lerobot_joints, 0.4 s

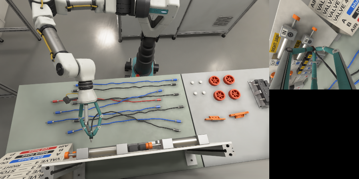R joints 129 63 -122 103 -116 35 47, 747 -279 220, 85 15 -50, -49 -8 -87, 8, tips 0 -12 197, 8 6 199, -7 5 199. Torso joints 292. Base. Camera 797 -125 904, -38 3 -93, -6 100 6
{"j1.pos": 128.8, "j2.pos": 63.4, "j3.pos": -121.5, "j4.pos": 102.8, "j5.pos": -115.8, "j6.pos": 35.4, "j7.pos": 47.4, "grip.pos": 5, "thumb_x.pos": 0.0, "thumb_y.pos": -12.2, "thumb_z.pos": 196.7, "index_x.pos": 8.3, "index_y.pos": 6.2, "index_z.pos": 198.5, "middle_x.pos": -6.9, "middle_y.pos": 5.1, "middle_z.pos": 198.8, "t1.pos": 291.8, "forward.pos": 0.0, "left.pos": 0.0, "turn_left.pos": 0.0}

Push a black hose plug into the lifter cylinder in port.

{"j1.pos": 128.7, "j2.pos": 62.9, "j3.pos": -122.0, "j4.pos": 100.3, "j5.pos": -112.3, "j6.pos": 34.3, "j7.pos": 43.1, "grip.pos": 34, "thumb_x.pos": 0.0, "thumb_y.pos": 12.8, "thumb_z.pos": 186.7, "index_x.pos": -43.5, "index_y.pos": -17.8, "index_z.pos": 163.6, "middle_x.pos": 45.1, "middle_y.pos": -16.9, "middle_z.pos": 162.8, "t1.pos": 291.8, "forward.pos": 0.0, "left.pos": 0.0, "turn_left.pos": 0.0}
